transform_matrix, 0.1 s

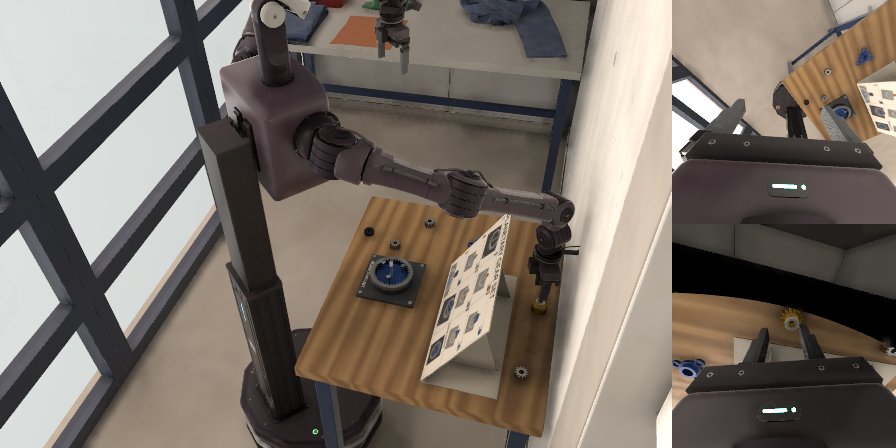R 527 -497 75, 0 0 -100, -51 -86 0, 44. L 485 162 480, 0 0 -100, 0 -100 0, 110. Base. Camera -434 -1274 1428, 31 66 -68, 87 -49 -7
right matrix: 0.860 -0.510 -0.002 0.527 -0.510 -0.860 0.004 -0.497 -0.004 -0.002 -1.000 0.075; gripper: 0.044
left matrix: 1.000 0.001 -0.002 0.485 0.001 -1.000 0.001 0.162 -0.002 -0.001 -1.000 0.480; gripper: 0.110
base: 0.000 0.000 0.000

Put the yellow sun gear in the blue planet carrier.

right matrix: 0.912 -0.410 -0.003 0.517 -0.410 -0.912 0.005 -0.507 -0.005 -0.003 -1.000 0.072
